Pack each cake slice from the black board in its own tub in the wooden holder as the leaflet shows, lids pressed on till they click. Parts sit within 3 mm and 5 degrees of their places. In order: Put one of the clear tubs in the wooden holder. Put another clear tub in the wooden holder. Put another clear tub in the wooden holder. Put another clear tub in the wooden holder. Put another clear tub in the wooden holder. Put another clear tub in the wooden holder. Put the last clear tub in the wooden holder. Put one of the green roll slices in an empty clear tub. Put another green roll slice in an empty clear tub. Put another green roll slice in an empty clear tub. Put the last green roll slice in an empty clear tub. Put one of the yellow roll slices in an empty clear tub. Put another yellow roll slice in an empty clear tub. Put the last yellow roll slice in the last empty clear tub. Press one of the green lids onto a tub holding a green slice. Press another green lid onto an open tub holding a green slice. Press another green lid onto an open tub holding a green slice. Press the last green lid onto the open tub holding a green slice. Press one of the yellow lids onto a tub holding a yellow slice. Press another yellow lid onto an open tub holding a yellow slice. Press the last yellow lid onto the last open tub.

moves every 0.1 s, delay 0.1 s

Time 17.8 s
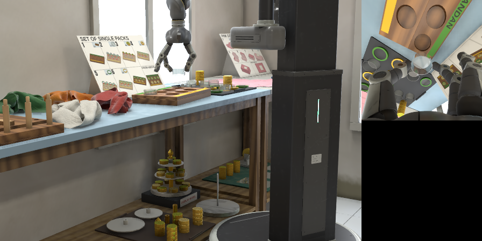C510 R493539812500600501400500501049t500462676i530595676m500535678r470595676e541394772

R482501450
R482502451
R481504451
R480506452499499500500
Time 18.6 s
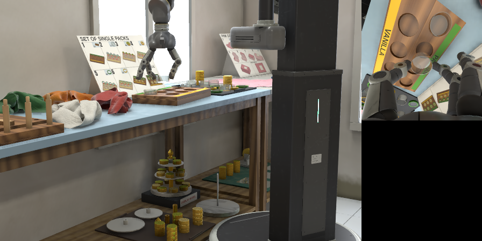C510 R476545770500600500400500500049t500462676i530595677m500535678r470595677e531395751

R497511492e491506494
R499506497e496503500
hold
hold
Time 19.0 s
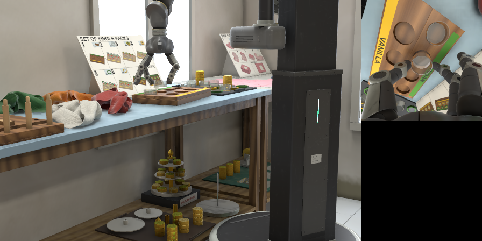C510 R476548767500600500400500500049t500462676i530595677m500535678r470595677e528397750

hold
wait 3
R500505500
R500510501
R500513501
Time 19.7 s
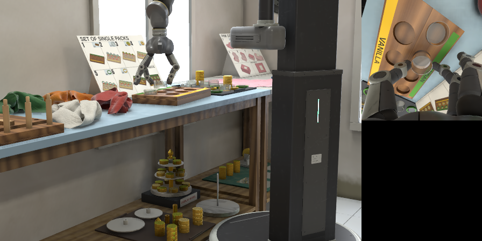C510 R476550767500600500400500500049t500462676i530595677m500535678r470595677e527398750

R500512500
R500509500
R500506500
hold
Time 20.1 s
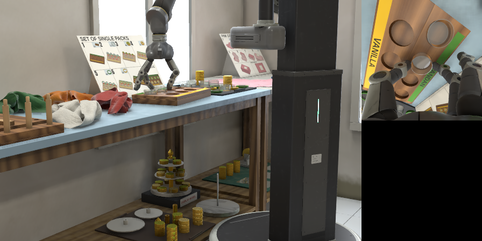C510 R475554768500600500400500500049t500462676i530595677m500535678r470595677e524401751

hold
R500500500
hold
Rt500508499m500488498
Rt500503499m500496499
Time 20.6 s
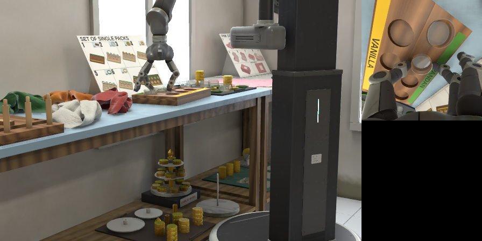C510 R475555767500600500400500500049t500462676i530595677m500535678r470595677e524401751

R500501500t500499500m500501500
Rt500498500m500502500
Rt500496500m500503500
R501498500t500496500m500504500
R501495500t500487500i500515492m500513500r500515492
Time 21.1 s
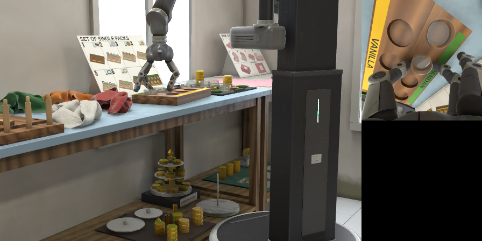C510 R475555767500600500400500500054t500460676i530595677m500538678r470595677e524401751

R500492500i500519489m500513500r500519489
R500489500i500519489m500509500r500519489
R500484500i500516489r500516489
R501481501500501500500i500511491r500511491
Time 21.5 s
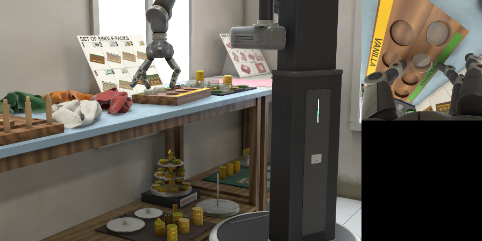C510 R476551767500600500400500500078t500449676i530615665m500550678r470615665e527398750

R508480507500504500500
R516481514500507499500i500505496r500505496
R526486523500511499500
R534493531500514500500
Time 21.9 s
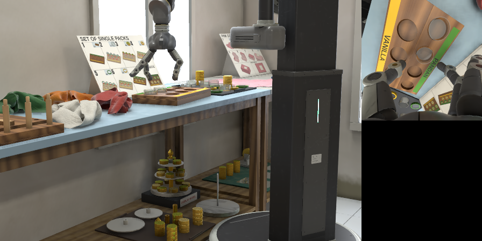C510 R480542772500600500400500508079t500448676i530621660m500550678r470621660e535392751

R539498535500516500500i500502498r500502498
R540500535500517500500
R540500535500517499500
R539500535500516499500
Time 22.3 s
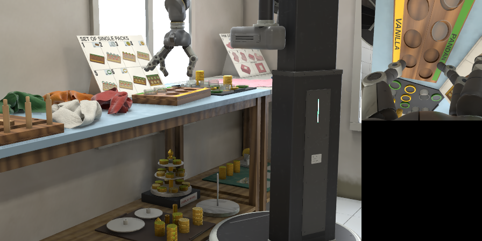C510 R498541787499600500405499533079t500448676i530624657m500550678r470624657e542388758

R539500536500516500500
R540500536500517500500
R540500535500517499500e510499513
R539500535500516499500e509500513
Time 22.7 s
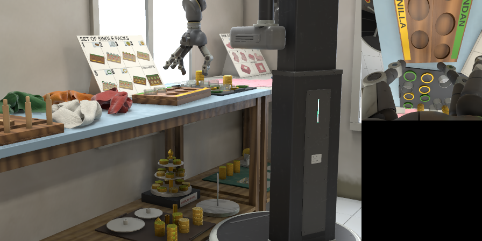C510 R515541803499600500417500556079t500448676i530624657m500550678r470624657e548387766

R539500535500516500500e510500516
R540500535501517500500e511500518
R540501535501517499500e510502519
R537503533500516499500e508505520
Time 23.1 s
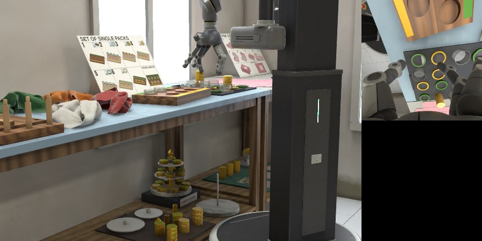C510 R533541819499600500434500575079t500448676i530624657m500550678r470624657e553387774

R531508528500513500500e504508520
R524512522500510500500e501509520
R515513513501506499500
R506511506
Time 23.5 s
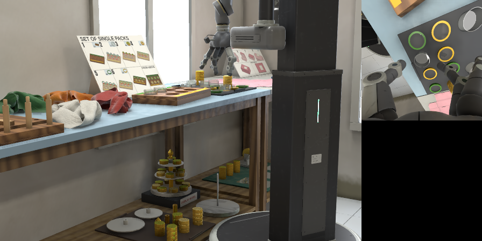C510 R546546830500600499450501586079t500448676i530624657m500550678r470624657e554391783

R502506501
R500501500500500500500
hold
hold
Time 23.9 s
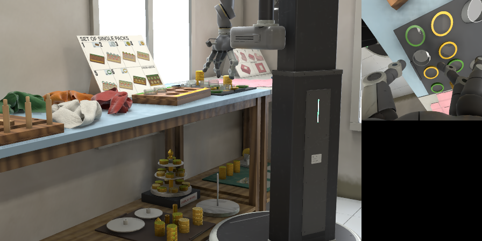C510 R547548831500600500450500587079t500448676i530624657m500550678r470624657e554392784

hold
R500500500
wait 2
R500508500t500505500m500495500
R500516500
R500520500t500505500m500495500
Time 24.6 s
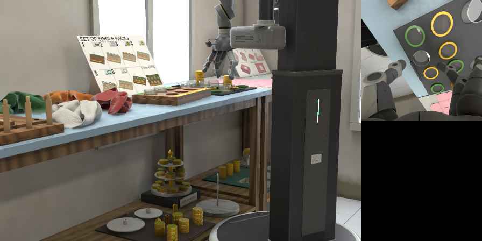C510 R546550831500600500450500587075t500449676i530624657m500548678r470624657e553394787

R500519500t500505500m500495500
R501515500t500505500m500495500
R501510500t500505500m500495500
R500506500t500505500m500495500
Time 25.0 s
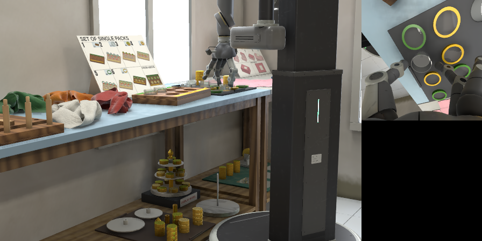C510 R547558831500600499450501587064t500455676i530624657m500542678r470624657e551398792

R500503500t500505500m500495500
R500501500t500505500m500495500
Rt500505500m500495500
Rt500505500m500495500
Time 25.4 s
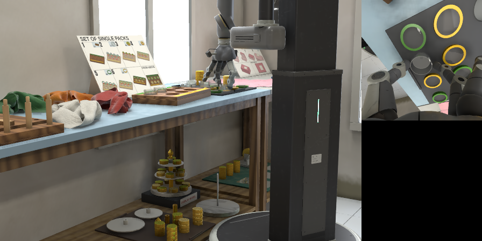C510 R547559831500600500450500587053t500460676i530624657m500537678r470624657e551399793

R500499500t500501500m500498500
R500495500t500505499i500497503m500492498r500497503
R499489499t500508498i500493506m500486496r500493506
R496481497t500510498i500493506m500484496r500493506
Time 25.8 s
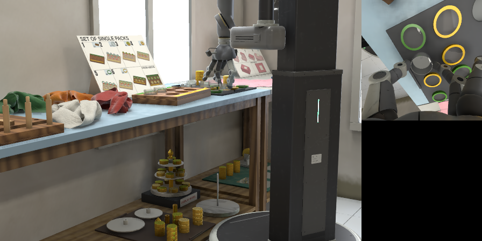C510 R546557831500600500450500587050t500462676i530622659m500535678r470622659e552397791

R491475493t500511498i500492506r500492506
R480475485i500492506r500492506
R469480478i500492506r500492506
R462487473i500492505r500492505
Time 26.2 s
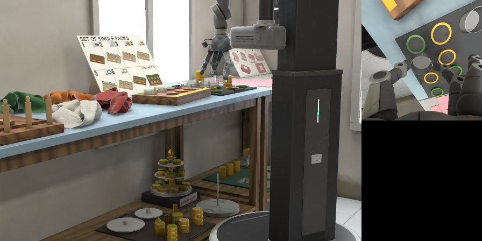C510 R538546825500600500450500587049t500462676i530612667m500535678r470612667e550391779

R459493471i500492505r500492505
R460497470i500493504r500493504
R459499470i500493504r500493504
R459500470
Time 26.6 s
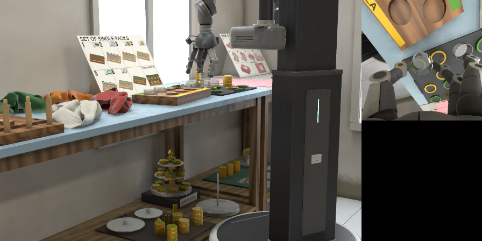C510 R520544812501600500450500587049t500462676i530603673m500535678r470603673e543390767

R459500471i500495502r500495502
R459500471e483505477
R459500470i500496502r500496502e483506476
R460500470500500501500i500496502r500496502e485506478
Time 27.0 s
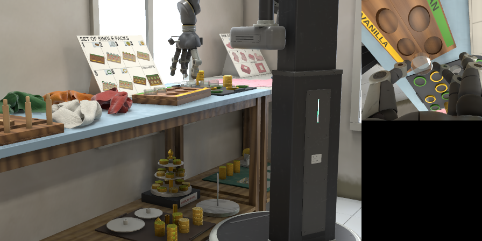C510 R501544798501600500450500587049t500462676i530598675m500535678r470598675e535393757

R462500472
R467502477
R474505481
R484508488
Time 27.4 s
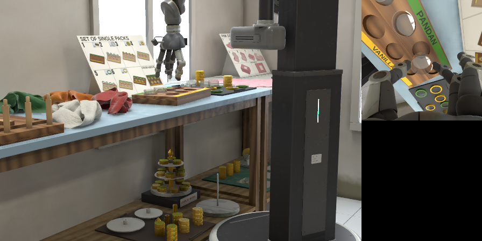C510 R487546787500600500450500587049t500462676i530595676m500535678r470595676e529396749

R493508495
R498505499
hold
hold
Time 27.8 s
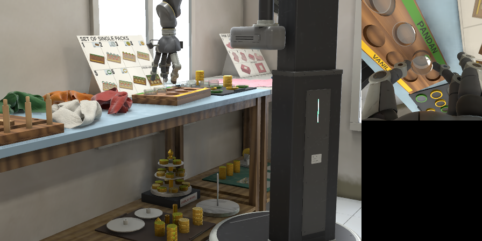C510 R484548786500600500450500587049t500462676i530595676m500535678r470595676e527398749

hold
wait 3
R500505499
R500511499
R500513500
